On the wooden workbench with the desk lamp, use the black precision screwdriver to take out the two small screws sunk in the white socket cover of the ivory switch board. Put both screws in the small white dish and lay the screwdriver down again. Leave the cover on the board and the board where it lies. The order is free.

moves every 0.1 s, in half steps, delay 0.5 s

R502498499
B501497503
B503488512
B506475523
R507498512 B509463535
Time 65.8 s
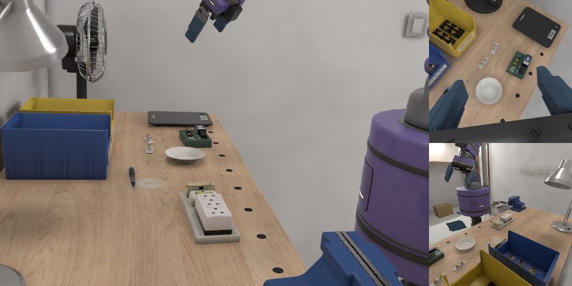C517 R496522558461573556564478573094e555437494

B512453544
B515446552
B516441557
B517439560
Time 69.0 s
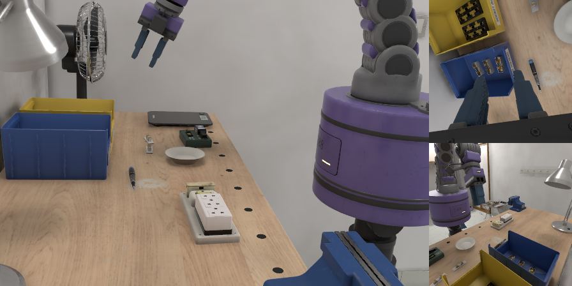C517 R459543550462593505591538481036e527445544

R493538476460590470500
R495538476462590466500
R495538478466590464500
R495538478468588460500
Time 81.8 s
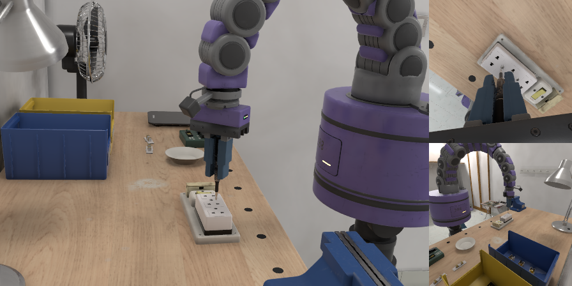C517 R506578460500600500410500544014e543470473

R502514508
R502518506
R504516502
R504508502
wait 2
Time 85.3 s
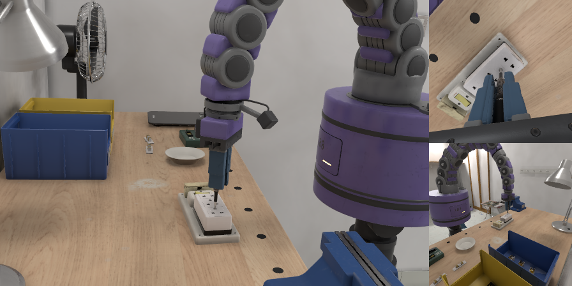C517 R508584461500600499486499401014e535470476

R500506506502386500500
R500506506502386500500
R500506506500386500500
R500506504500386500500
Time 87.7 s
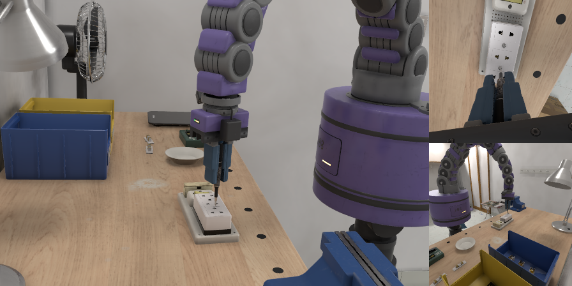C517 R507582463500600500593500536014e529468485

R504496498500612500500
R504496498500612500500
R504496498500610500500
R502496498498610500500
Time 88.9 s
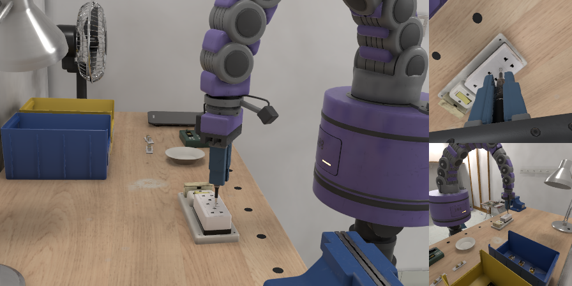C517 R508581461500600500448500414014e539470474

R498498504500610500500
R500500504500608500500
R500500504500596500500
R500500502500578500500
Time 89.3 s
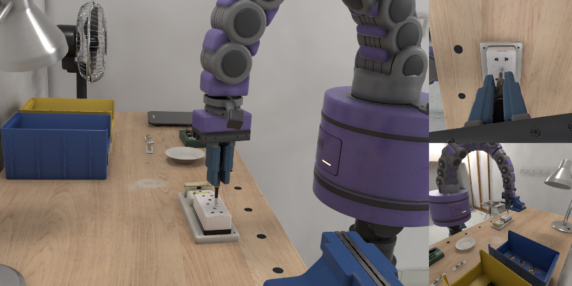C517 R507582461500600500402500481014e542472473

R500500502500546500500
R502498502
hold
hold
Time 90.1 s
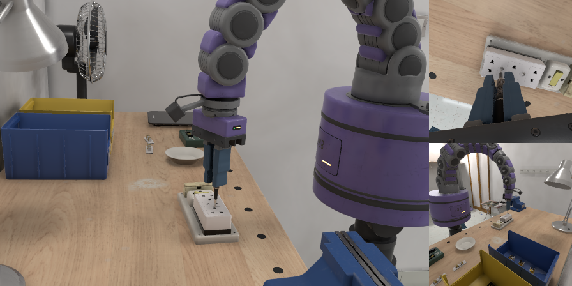C517 R506582461500600500438500578014e543474473

R502506502
hold
hold
R502506502498466500500
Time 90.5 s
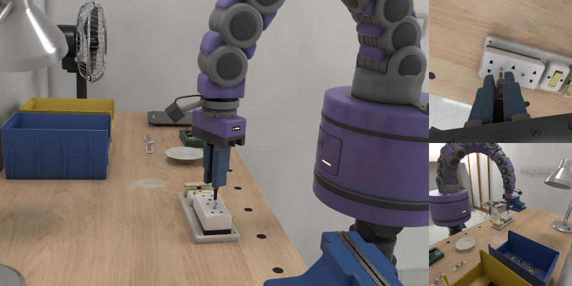C517 R506583461500600500438500578014e542475473

R504506502498432500500
R504506500500406500500
R506506500500390500500
R506506502500382500500
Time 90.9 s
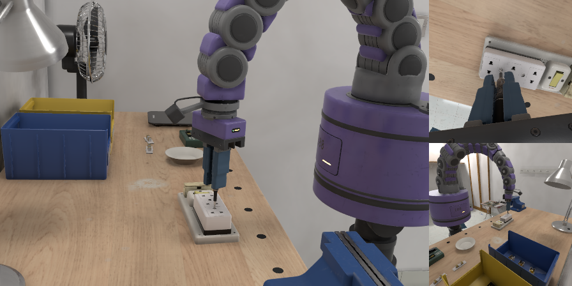C517 R506583461500600500438500579014e542475473

R506506502500382500500
R506506502500382500500
R506506504500382500500
R506506504500382500500
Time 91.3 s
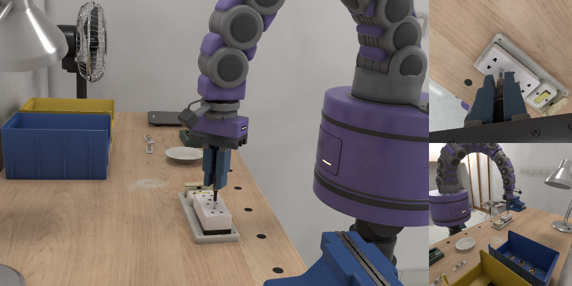C517 R506583461500600500403500526014e541474473

R506506506500382498500
R506506506500382498500
R506506508500382498500
R504504508500382500500
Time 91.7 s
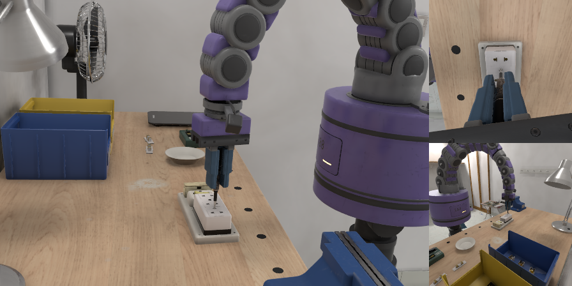C517 R507583461499600500418499443014e540472473

R504504508502382498500
R502504506502382498500
R502504506502380500500
R502504506500380500500
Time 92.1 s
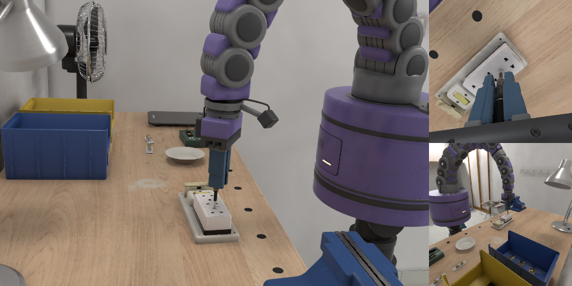C517 R508583462499600499490499401014e536470476

R500504506502382500500
R500504506502382500500
R500504504502382500500
R500504504502382500500
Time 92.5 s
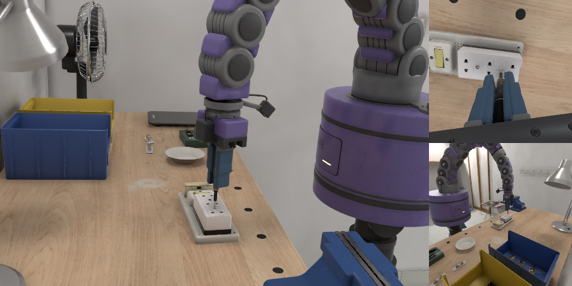C517 R507583462499600499570500428014e532469479

R498504504502382500500
R500504502500382500500
R500504502500384500500
R500504502502398500500
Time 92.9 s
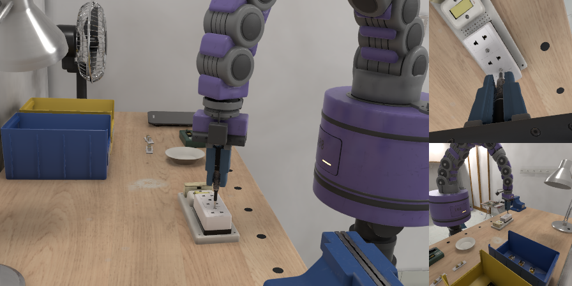C517 R507583463500600499600501507014e529469484

R500504502502416502500
R502496502500450502500
R502488502500486500500
R502486504500528500500
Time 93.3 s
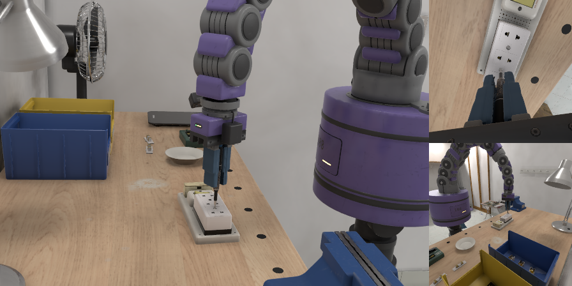C517 R506583462500600499560501580014e526470488

R504488504500564500500
R504492504500592500500
R504492502500608500500
R504494502500614500500
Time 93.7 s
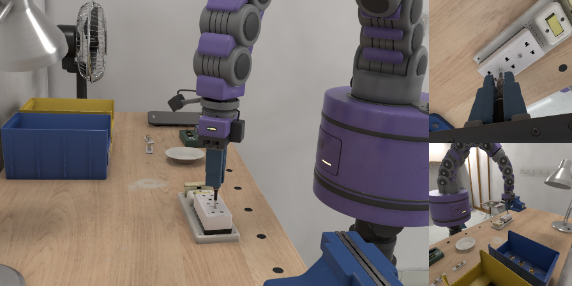C517 R506583462500600500526500597014e526470489

R506496504500616500500
R506496502500616500500
R506496502500616500500
R506496502500616500500
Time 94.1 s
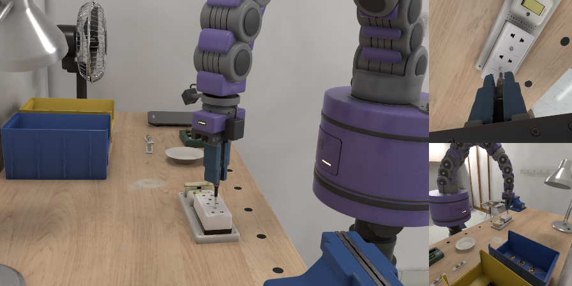C517 R506581463500600500577500563014e528468487

R506496500500616500500e520502473
R504496498500616500500
R504498498500616500500
R504498498500616500500
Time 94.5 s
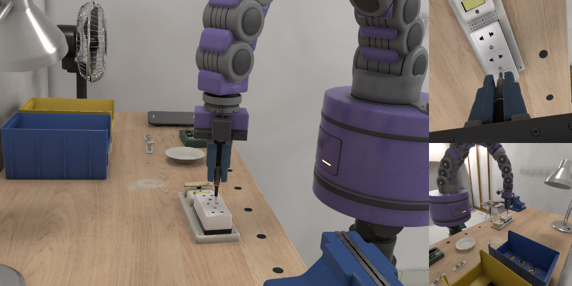C517 R507581463500600500598500482014e531467483

R502496498500616500500
R500496498500616500500
R500496498498616502500
R500496498500616502500
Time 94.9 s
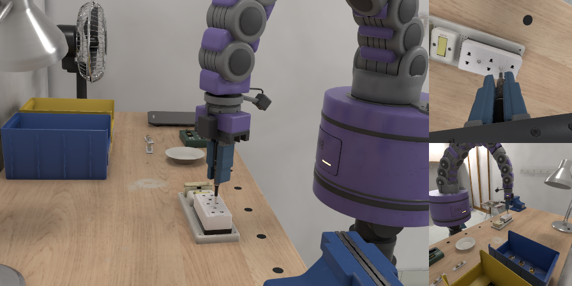C517 R508581462500600500549500413014e535467478

R500496500500616500500
R498498500500616500500
R498498502500616500500
R498498504500616500500
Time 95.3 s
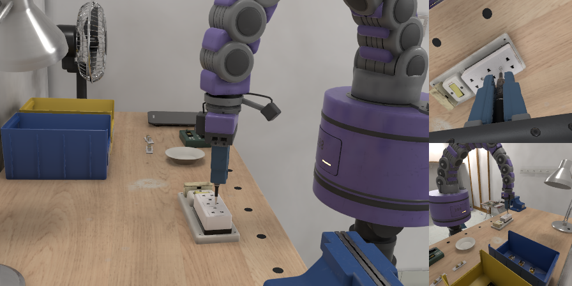C517 R508581462500600500465500406014e538469475

R498498504498616500500
R498498502498616500500
R498498502500614500500
R498500504500602500500
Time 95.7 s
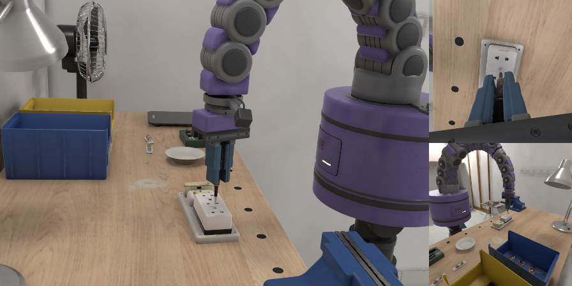C517 R507581461500600500406500466014e542471473

R500500504500582500500
R502498504500548500500
hold
R502498504500502500500
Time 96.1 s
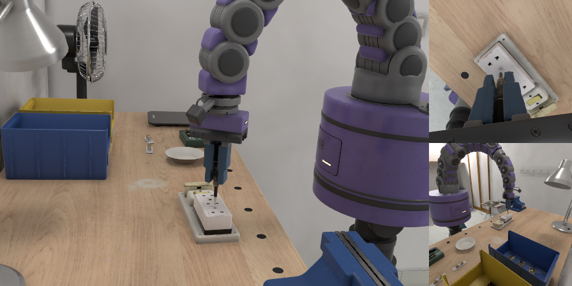C517 R506581461500600500413500549014e543473473

hold
R502498502
R502500502
R502504504
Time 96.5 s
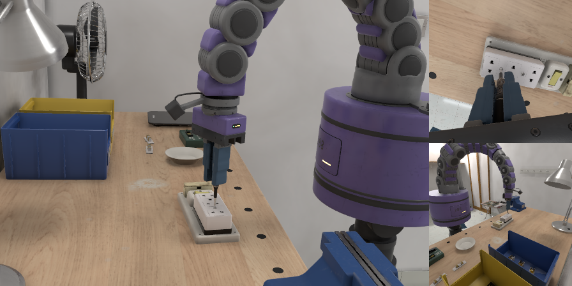C517 R506582462500600500439500579014e543474473

R502508504
R502510502
R502506502
hold
hold
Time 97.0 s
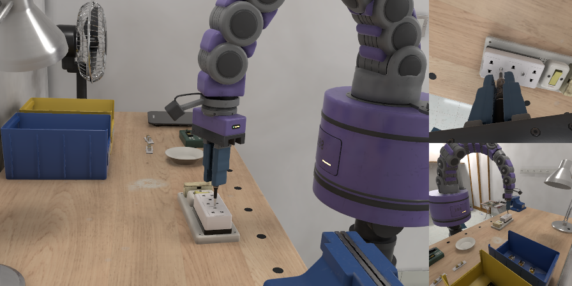C517 R506582462500600500439500579014e543475473

R502508502500468500500
R504508500500432500500
R506508500500406500500
R506506500500390500500
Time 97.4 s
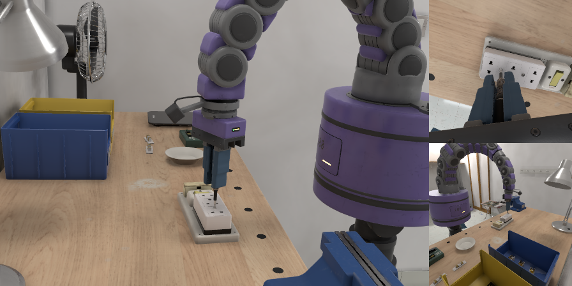C517 R506583462500600500438500579014e542475473

R506506500500384500500
R506506500500382498500
R506506502498382498500
R508506504498382498500
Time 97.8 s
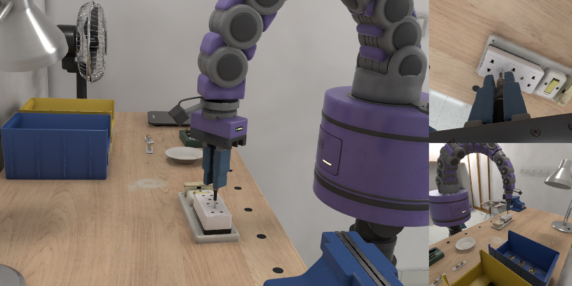C517 R506583461500600500417500555014e542475473

R508506504498382500500
R506506504500382500500
R506506504500382498500
R504506506500382498500
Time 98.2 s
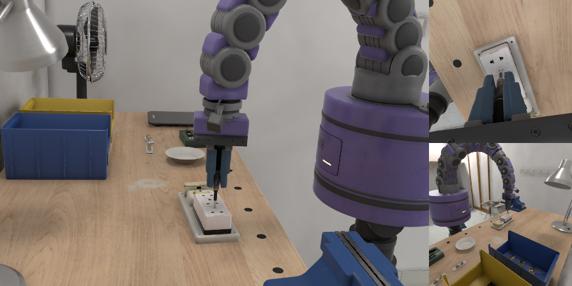C517 R507583461500600501404500473014e540473473

R504506506500382498500
R504506506502382498500
R502506506502382500500
R502506506500382500500
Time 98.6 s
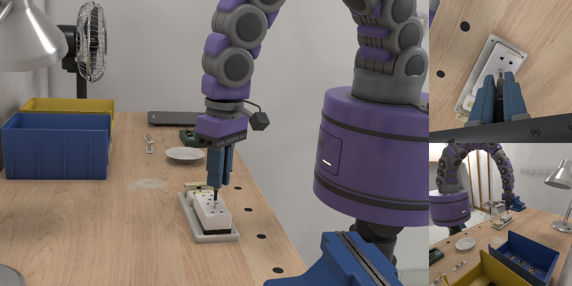C517 R508583462499600500458499409014e538470475

R500506506500382498500
R500506504502382498500
R500506504502382500500
R500506504500382500500
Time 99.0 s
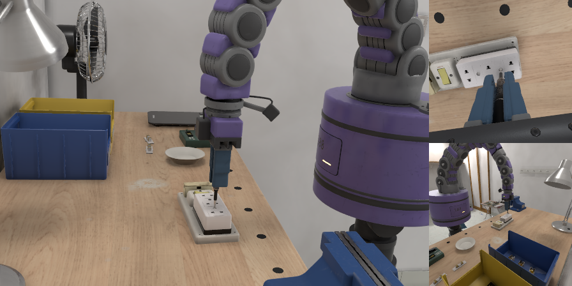C517 R508583462499600500542500409014e534469478

R498506502500382500500
R498506502500382500500
R500506500500382502500
R500506500500384502500
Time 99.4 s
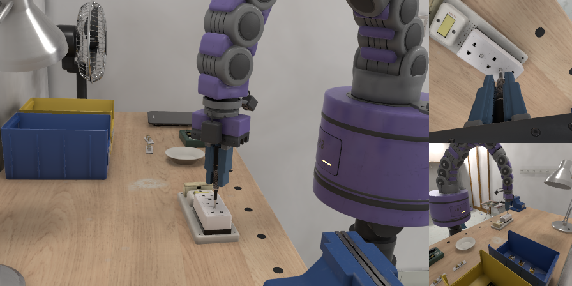C517 R507583463500600500596500474014e530469482

R500506500500396500500
R500506500500416500500
R502498500500450500500
R502490502500486502500
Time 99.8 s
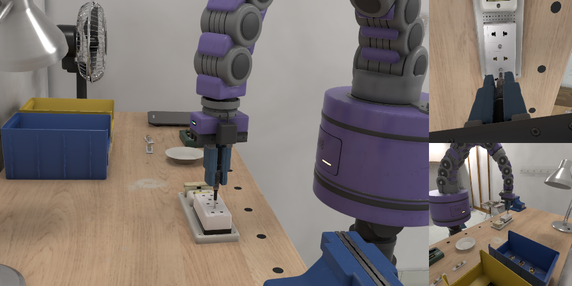C517 R506583463500600500582500557014e527470487

R502486504500530502500
R504488504500566500500
R504492504500592500500
R504494504500608500500
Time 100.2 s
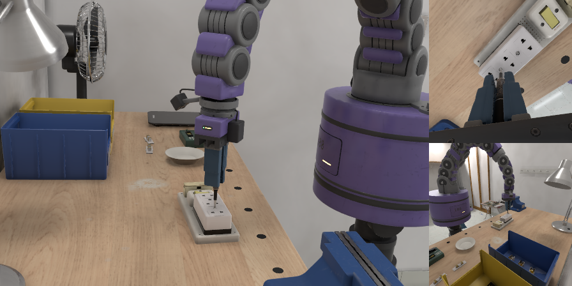C517 R506583462500600500528500596014e526471489

R506494504498614500500e513492477
R506494504498616500500
R506496504500616500500
R506496502500616500500
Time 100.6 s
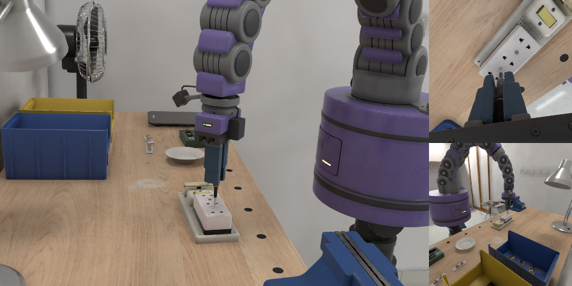C517 R506582463500600500555500583014e527469487

R506496500500616500500
R506496500500616498500
R506498500500616498500
R504498498500616500500
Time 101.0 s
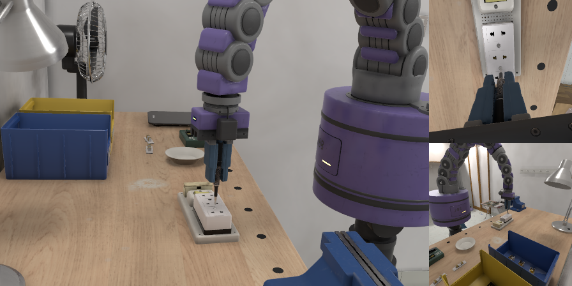C517 R507581463500600500599500513014e531467483

R502496498500616500500
R502496498500616500500
R500496498500616500500
R500496498500616502500
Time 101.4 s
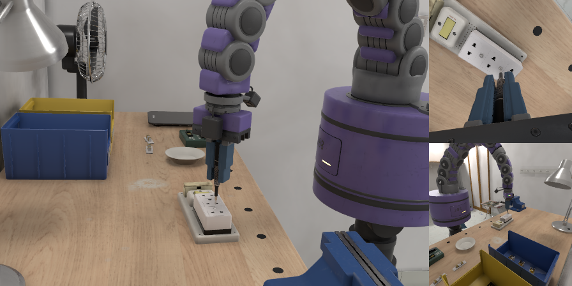C517 R508581463500600500574500432014e534467479

R500496498500616502500
R500496500500616500500
R498498500498616500500
R498498502498616500500
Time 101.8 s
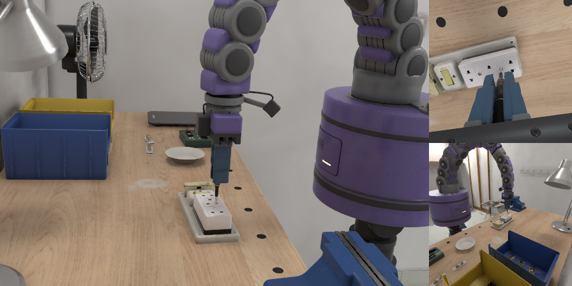C517 R508581462501600500496500400014e538469475

R498498504500616500500
R498498502500618500500
R498498502500618500500
R498498504500614500500
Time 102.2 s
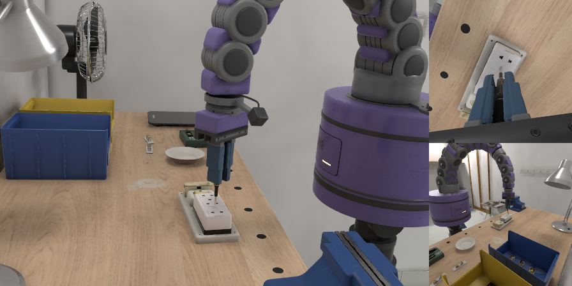C517 R507581461500600500421500439014e541471473

R500500504500600500500
R500500504498582500500
R500500504498548500500
R502498504500516500500
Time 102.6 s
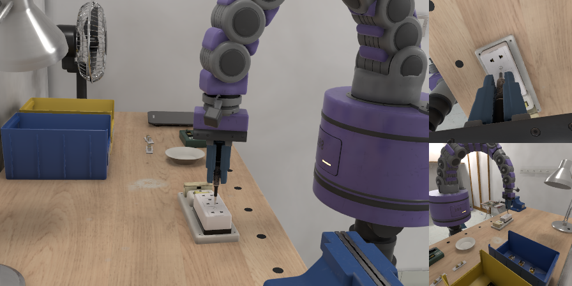C517 R506581461500600500402500522014e543473473

hold
hold
R502498502
R500502502500500500500
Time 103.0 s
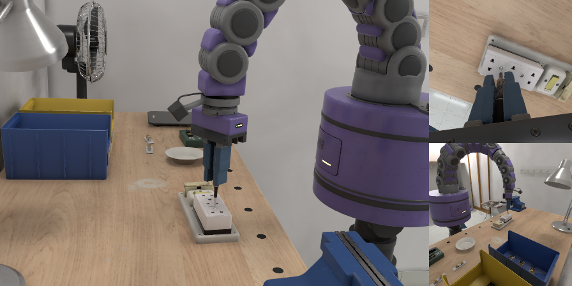C517 R506582462500600499438500578014e543474473

R502508502
R502510502
R502506502
hold
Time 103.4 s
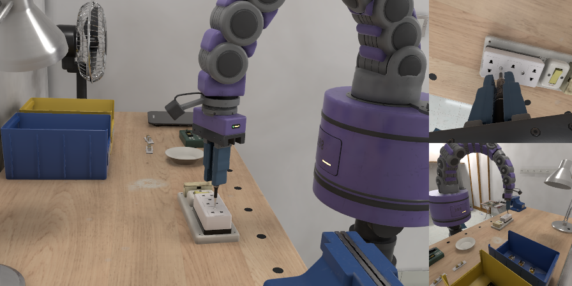C517 R506582462500600500440500580014e544474473

hold
R502506502500468500500
R504506500500432500500
R504506500500406500500
